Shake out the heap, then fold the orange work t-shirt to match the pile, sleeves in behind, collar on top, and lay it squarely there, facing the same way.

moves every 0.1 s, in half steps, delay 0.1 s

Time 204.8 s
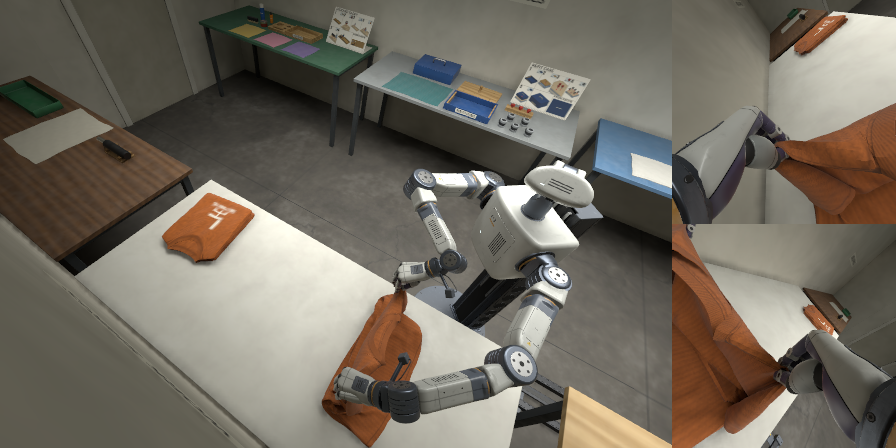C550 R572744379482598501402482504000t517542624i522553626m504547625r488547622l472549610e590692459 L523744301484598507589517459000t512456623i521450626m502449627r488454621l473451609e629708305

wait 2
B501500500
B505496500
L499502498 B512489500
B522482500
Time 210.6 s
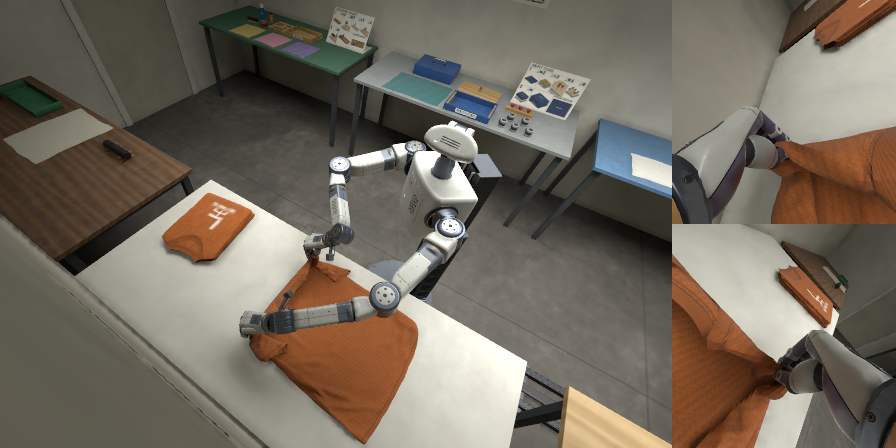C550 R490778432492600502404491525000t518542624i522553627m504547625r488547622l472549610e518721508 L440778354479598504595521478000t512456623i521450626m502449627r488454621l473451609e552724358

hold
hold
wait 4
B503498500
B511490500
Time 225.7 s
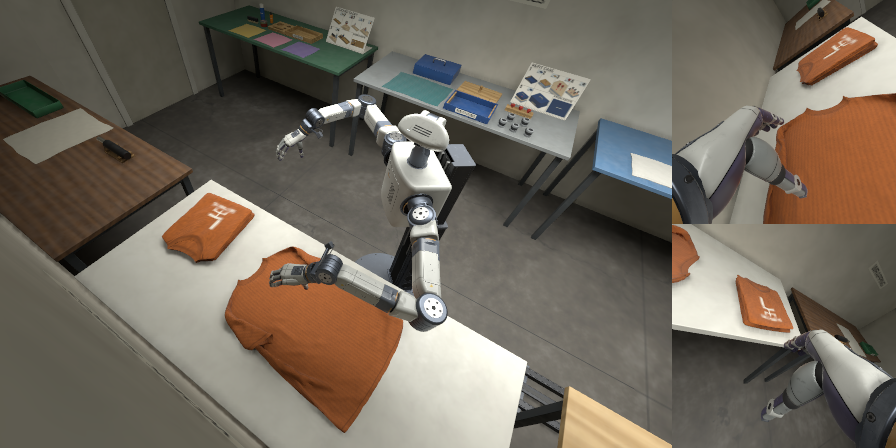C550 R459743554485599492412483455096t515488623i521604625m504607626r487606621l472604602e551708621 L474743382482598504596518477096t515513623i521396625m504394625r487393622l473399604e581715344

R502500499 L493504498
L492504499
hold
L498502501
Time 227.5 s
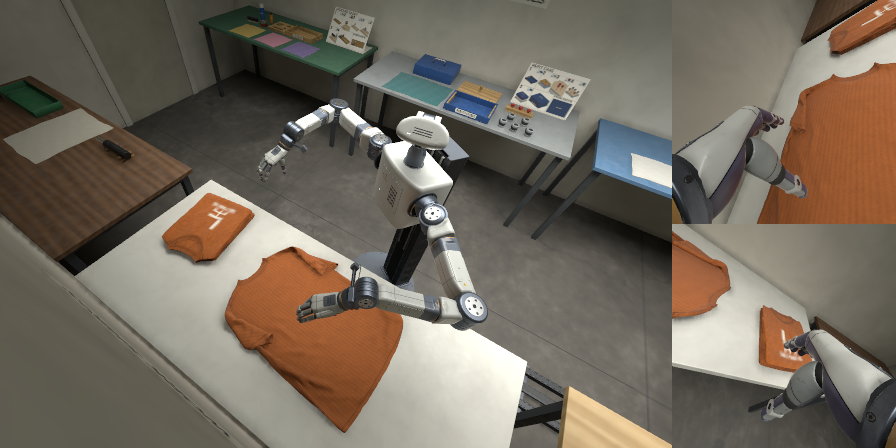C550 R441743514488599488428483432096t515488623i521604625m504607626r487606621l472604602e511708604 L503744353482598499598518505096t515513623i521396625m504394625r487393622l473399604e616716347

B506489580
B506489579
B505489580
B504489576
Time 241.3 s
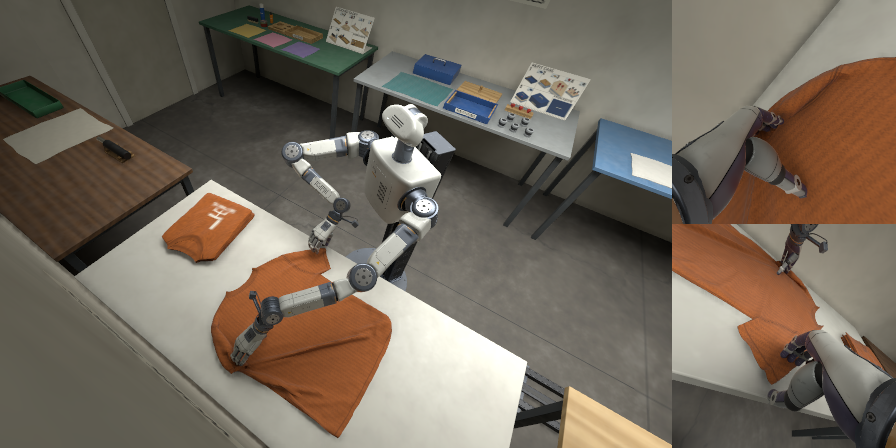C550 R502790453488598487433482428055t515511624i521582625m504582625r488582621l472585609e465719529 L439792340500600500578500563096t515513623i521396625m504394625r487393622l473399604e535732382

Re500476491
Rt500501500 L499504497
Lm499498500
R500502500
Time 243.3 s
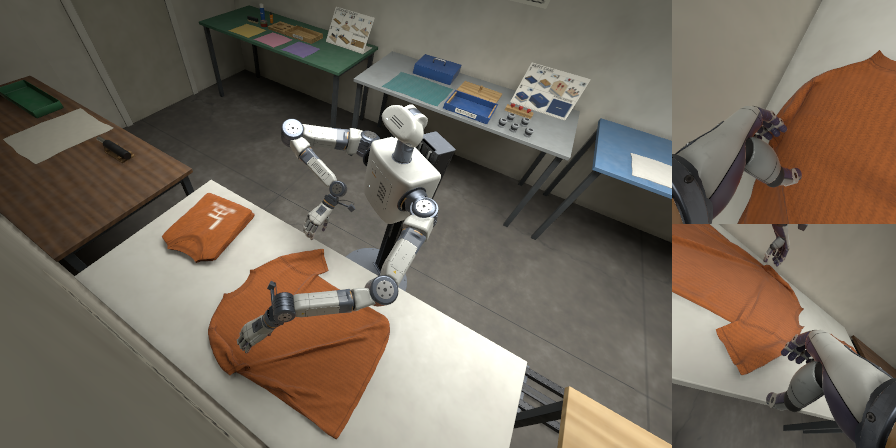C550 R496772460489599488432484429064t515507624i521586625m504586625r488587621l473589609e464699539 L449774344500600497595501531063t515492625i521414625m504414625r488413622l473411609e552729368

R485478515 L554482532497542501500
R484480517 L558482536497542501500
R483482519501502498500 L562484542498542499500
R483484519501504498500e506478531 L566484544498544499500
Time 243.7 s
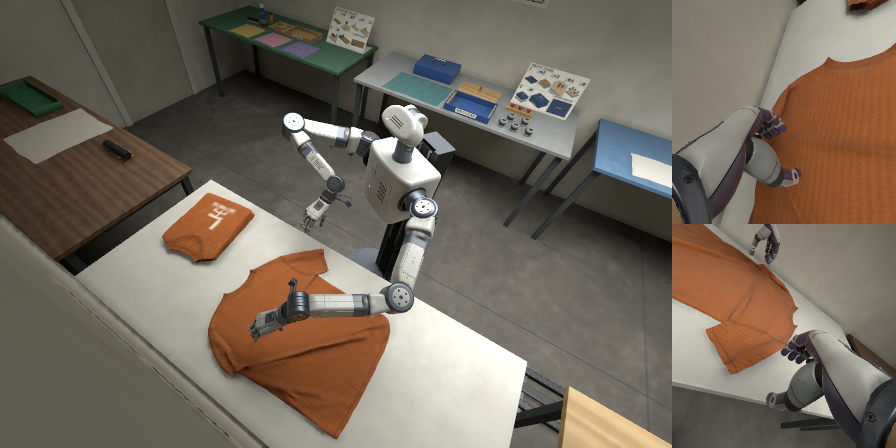C550 R493768463489599489431484430064t515507624i521586625m504586625r488587621l473589609e464695545 L459770350498600495600502503063t515493624i521414625m504414625r488413622l473411609e564730362

R483486519 L571488548498544499500
R486488518 L574490550500542500500
R485490520500502500500 L577492553501540498500
R485490520 L578492556498540499500
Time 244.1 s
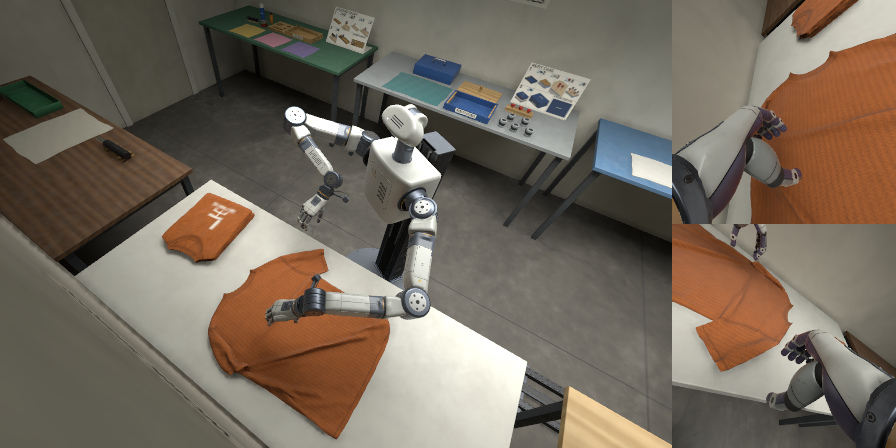C550 R489765467489599489429485431064t515507624i521586625m504586625r488587621l473589609e466692551 L473768360497600494597502475063t515493624i521414625m504414625r488413622l473411609e576730358

R486492518503504499500 L578494558498538499500e563486486
R486494518 L578494558498538499500
R487496516 L576496555501536498500
R487496516500502500500 L575498554501532498500
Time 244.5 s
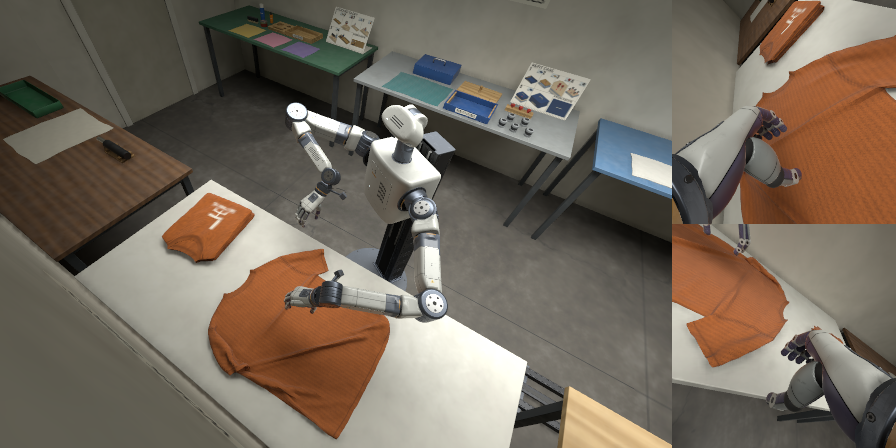C550 R487764470489599490428486432064t515507624i521586625m504586625r488587621l473589609e467690557 L488766371495600493587501451063t515493624i521414625m504414625r488413622l473411609e589728355

R489498515 L573498553501530498500
R489498515 L569498552498528499500
R490500513501502498500 L563500545498526499500
R492500509 L551500537500520500500
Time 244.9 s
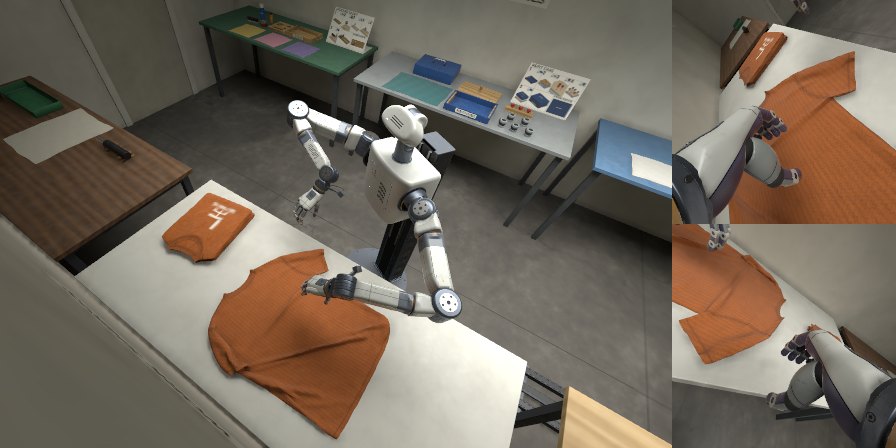C550 R484763473489599490427486433064t515507624i521586625m504586625r488587621l473589609e468690563 L501766382494600493575500434063t515493624i521414625m504414625r488413622l473411609e600725355

R495500507 L533500525501512498500
L513500510
hold
hold
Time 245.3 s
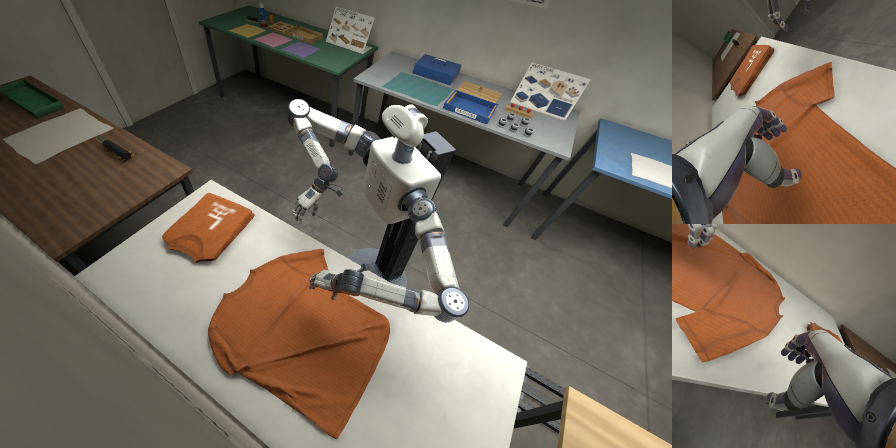C550 R483763474490599491427486433064t515507624i521586625m504586625r488587621l473589609e469690565 L507766386494600493570499429063t515493624i521414625m504414625r488413622l473411609e604724355

B500500501
B500501507
B499502519
B498503534
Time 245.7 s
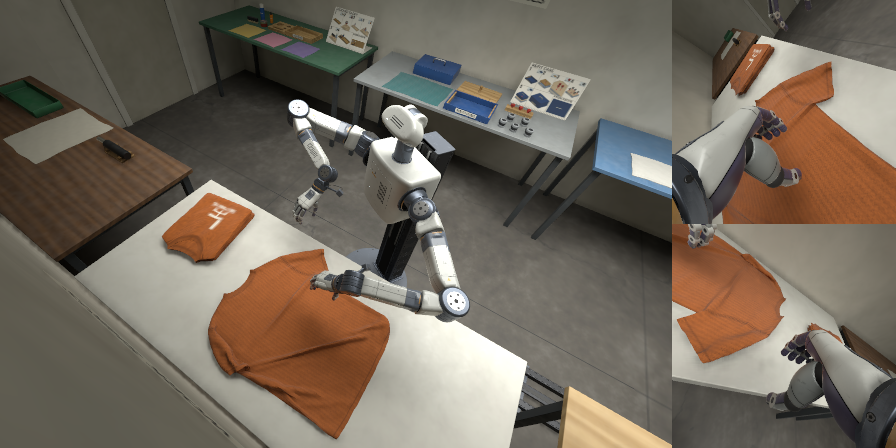C550 R484763473490599490428486432064t515507624i521586625m504586625r488587621l473589609e468690564 L508766385494600493571499430063t515493624i521414625m504414625r488413622l473411609e605724355

B497505547
B496506557
R501500498 B496507566
B497508573
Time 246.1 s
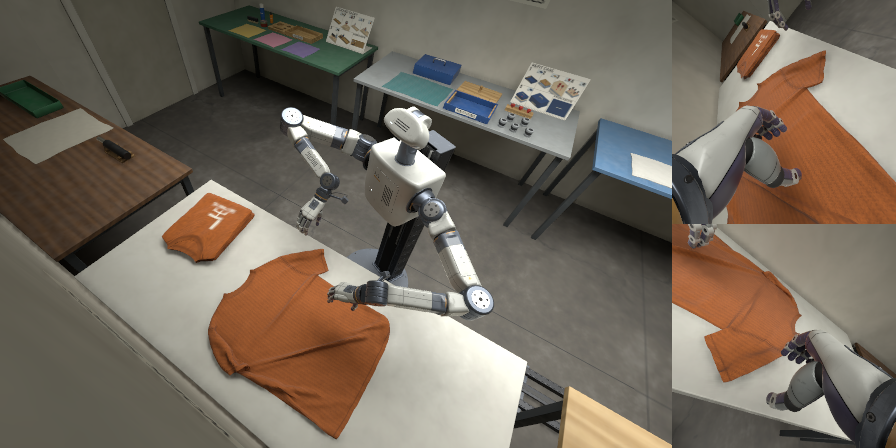C550 R491763456492599489438486422064t515507624i521586625m504586625r488587621l473589609e463690547 L528766373495600492581499441063t515493624i521414625m504414625r488413622l473411609e625724357

B497508575
B497508575
B498508571
B498508566
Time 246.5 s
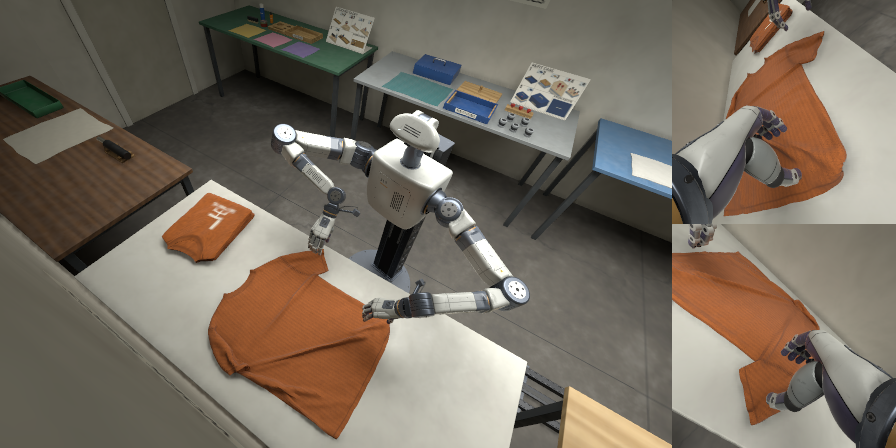C550 R505763433494599488457487411064t515507624i521586625m504586625r488587621l473589609e458690515 L560766360497600492592500461063t515493624i521414625m504414625r488413622l473411609e658724366

B499507560
B500505548
B499504535
B500503522
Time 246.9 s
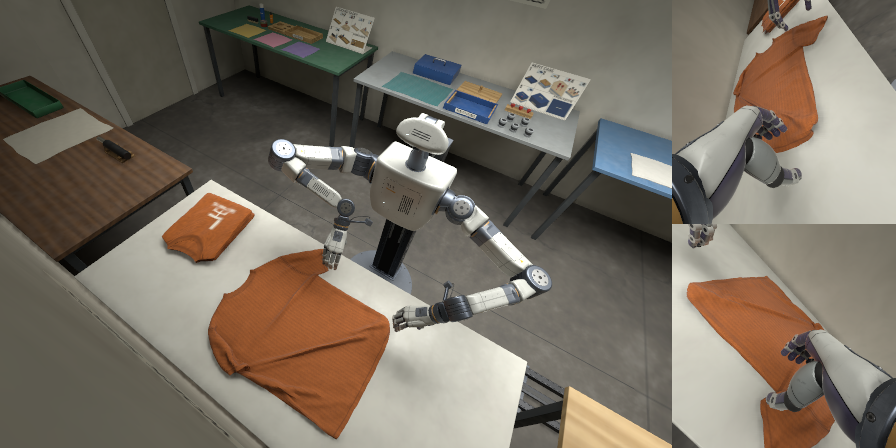C550 R518763418496599487472487405064t515507624i521586625m504586625r488587621l473589609e458690489 L584766355498600491597500476063t515493624i521414625m504414625r488413622l473411609e682724378

hold
hold
hold
hold
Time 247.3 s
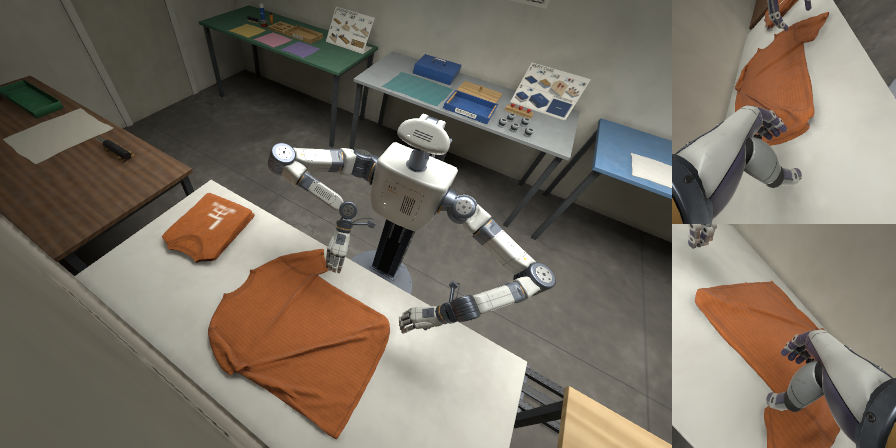C550 R520763416497599487475486404064t515507624i521586625m504586625r488587621l473589609e459690484 L588766354499600491598500479063t515493624i521414625m504414625r488413622l473411609e687724381

hold
hold
hold
hold
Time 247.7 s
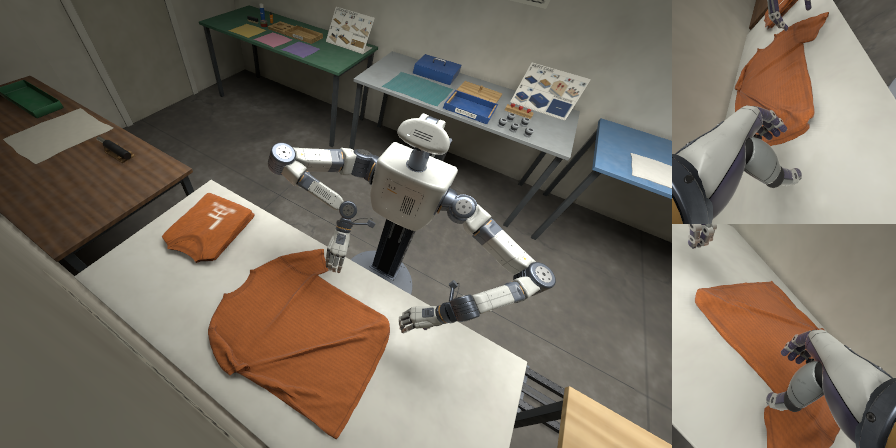C550 R520763416497599487475486404064t515507624i521586625m504586625r488587621l473589609e459690484 L588766354499600491598499479063t515493624i521414625m504414625r488413622l473411609e687724381

hold
R500494500 L500494500
R500482500e500482500 L500482500e500482500
R500464500e500464500 L500464500e500464500
R500448500e500450500 L500448500e500450500
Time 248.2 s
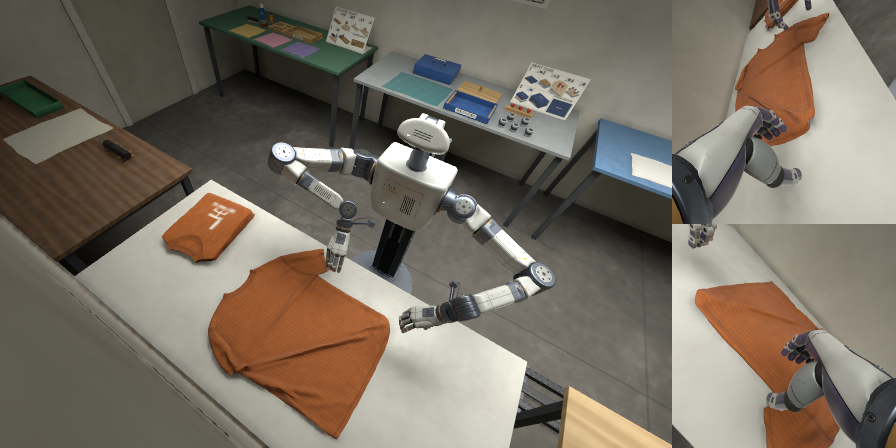C550 R520762416497599487475486404064t515507624i521586625m504586625r488587621l473589609e459689484 L588765354499600491598499479063t515493624i521414625m504414625r488413622l473411609e687723381

R501442502e499444503 L501442502e500448500
R500442500e499444503 L500442500e500448500
R500448500e501448502 L500448500e500450500
R500460500e499458498 L499460498e500456500
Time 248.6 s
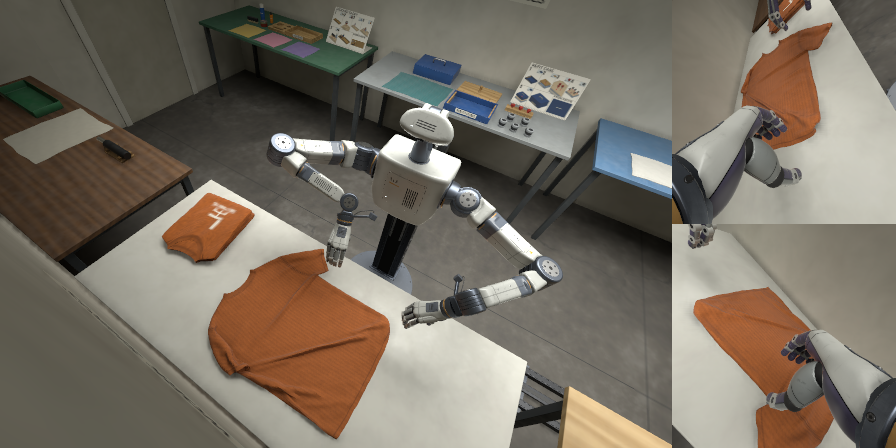C550 R520751416497599487475486404064t515507624i521586625m504586625r488587621l473589609e459679484 L588754355499600491598499479063t515493624i521414625m504414625r488413622l473411609e687713381

R500476500e499472496 L500476500e501466502
L500492500
hold
hold
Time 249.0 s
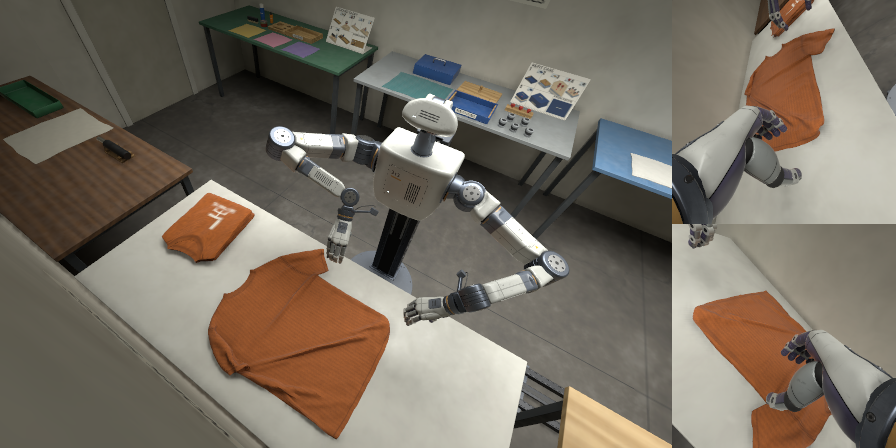C550 R520746416497599487475486404064t515507624i521586625m504586625r488587621l473589609e459673484 L588748354499600491598499479063t515493624i521414625m504414625r488413622l473411609e687706381

hold
hold
hold
R501502502501500497500
R505504504503502493500
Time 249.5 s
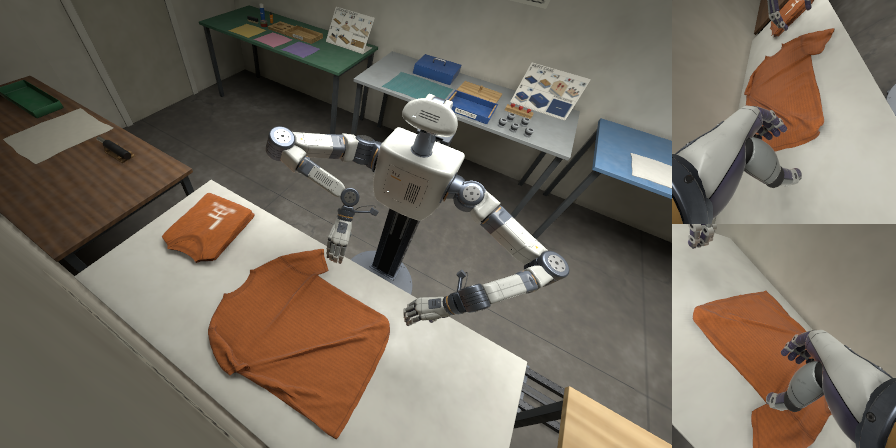C550 R520746416497599487475486404064t515507624i521586625m504586625r488587621l473589609e459673484 L588748354499600491598499479063t515493624i521414625m504414625r488413622l473411609e687706381

R510508508506506487500
R517510511508510480500
R523514516511512473500
R529514519514516467500
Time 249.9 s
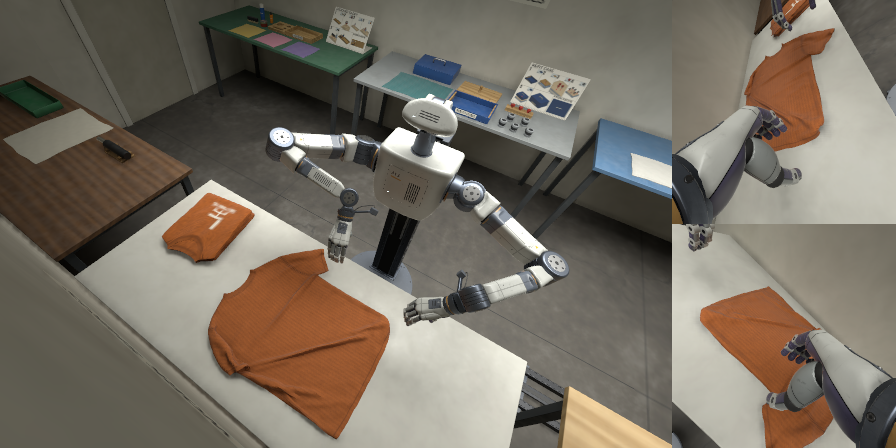C550 R523748418506599491470493405064t515507624i521586625m504586625r488587621l473589609e458674484 L588748354499600491598499479063t515493624i521414625m504414625r488413622l473411609e687706381

R536514522517520460500
R544512526521524452500
R550508529523526448500
R556504530526528442500
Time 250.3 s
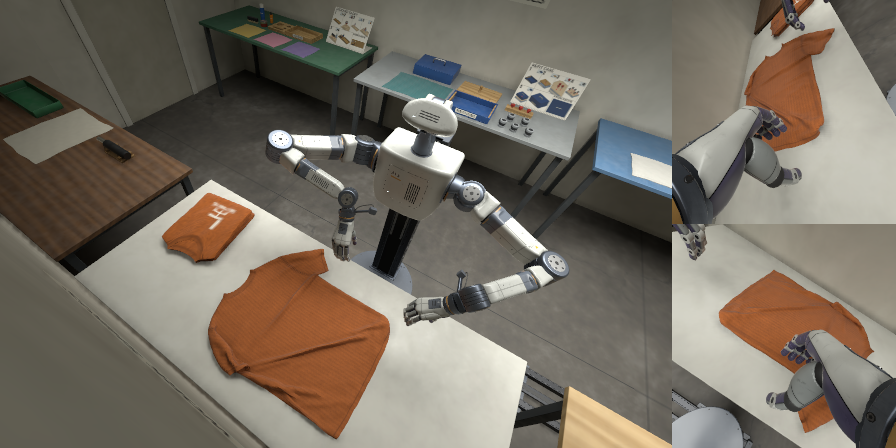C550 R532750423533594501458515411064t515507624i521586625m504586625r488587621l473589609e457678486 L588748354499600491598499479063t515493624i521414625m504414625r488413622l473411609e687706381

R563496530529532435500
R569486528534536429500
R570476526537540425500
R569464521539542421500
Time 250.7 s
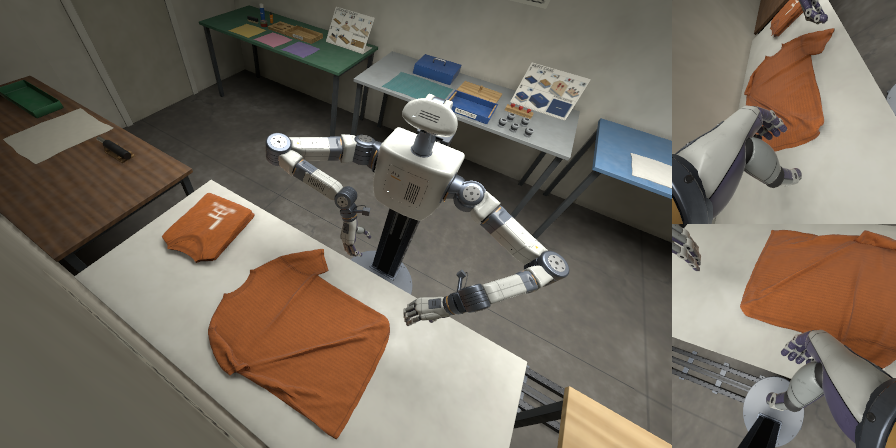C550 R545748429570571507454552428064t515507624i521586625m504586625r488587621l473589609e456684490 L588748354499600491598499479063t515493624i521414625m504414625r488413622l473411609e687706381

R565450514542546419500
R558438504547548416500
R546428493551552411500
R530422480554556411500
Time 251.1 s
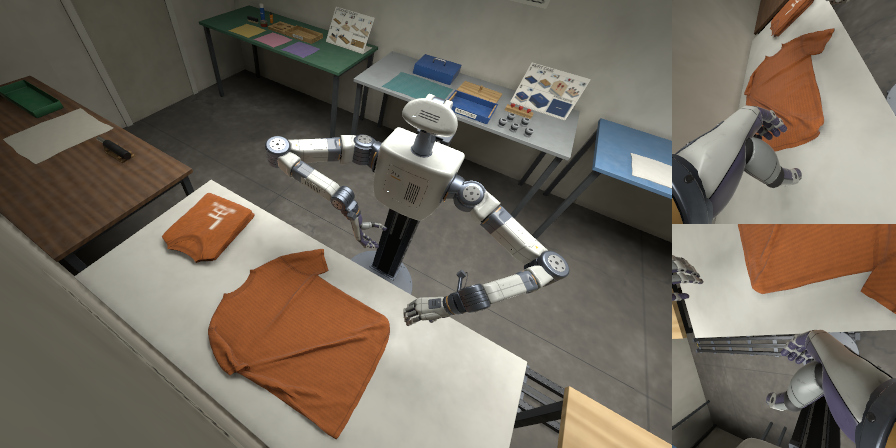C550 R559736431597524494476589462064t515507624i521586625m504586625r488587621l473589609e455691495 L588748354499600491598499479063t515493624i521414625m504414625r488413622l473411609e687706381

R513418470557558409500
R492420459559558408500
R472424451562560406500
R453434444563560407500
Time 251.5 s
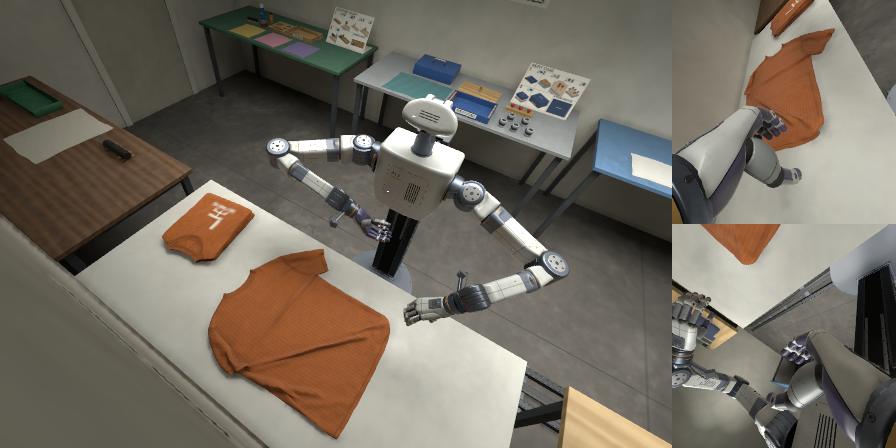C550 R560718423586476455527596501064t515507624i521586625m504586625r488587621l473589609e454698501 L588748354499600491598500479063t515493624i521414625m504414625r488413622l473411609e687706381

R437448441565560406500
R420466441565562406500
R407486444563562410500
R397508451564562412500
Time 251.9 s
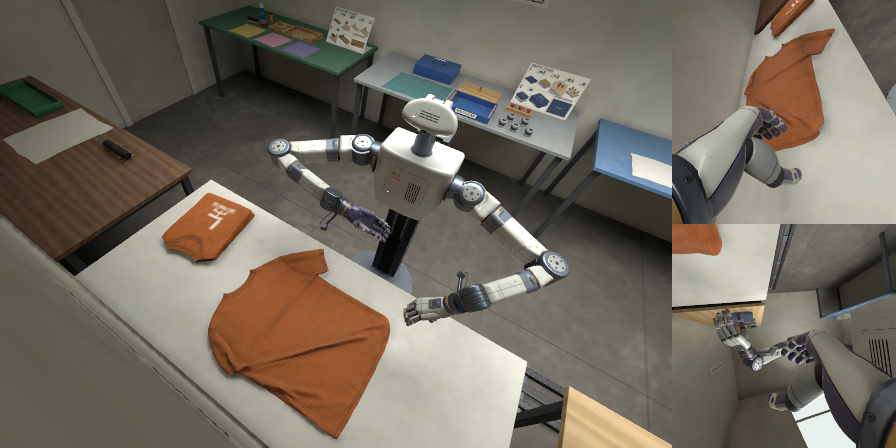C550 R546709410539467414581557515064t515507624i521586625m504586625r488587621l473589609e455704509 L588748354499600491598500479063t515493624i521414625m504414625r488413622l473411609e687706381

R392530461563562415500
R391552474564562419500e510524544
R396568488563560425500e511520541
R403584502563558429500e511518538
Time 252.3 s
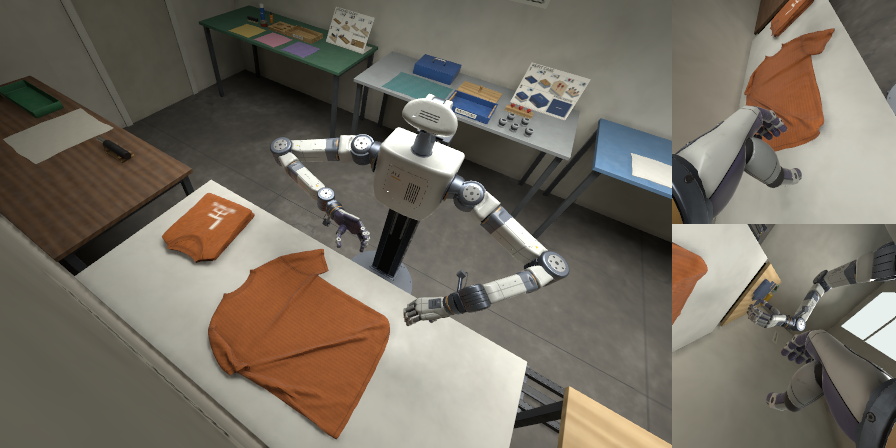C550 R523717402489502401599503489064t515507624i521586625m504586625r488587621l473589609e456708517 L588748354499600491598500479063t515493624i521414625m504414625r488413622l473411609e687706381

R416588518561554433500e512512536
R427594532561552436500e510508537
R441594542559550441500e508506533
R454590550556546446500e509504528
